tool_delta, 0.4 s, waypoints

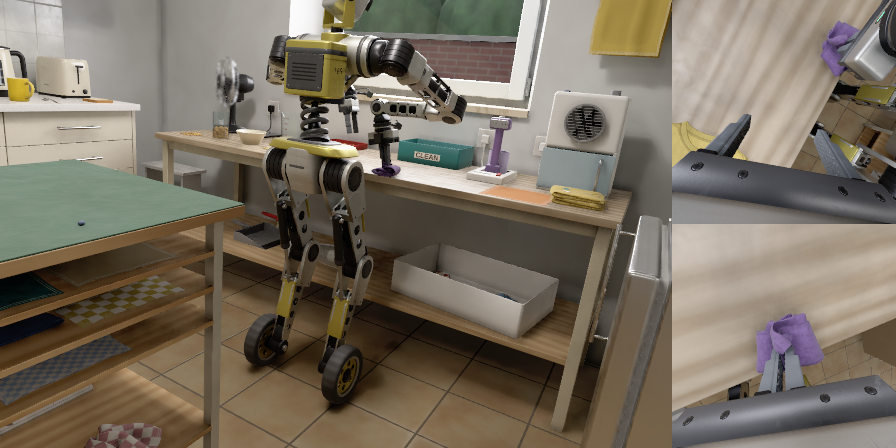R 216 297 1915, 19 97 -12, 77 -22 -59, 5. L 85 199 2068, 20 97 -13, -31 -6 -95, 88. Base. Camera 1121, 2 28 96, 100 -8 0

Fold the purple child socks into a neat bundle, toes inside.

R500494506500500502498 L500499500500500500500
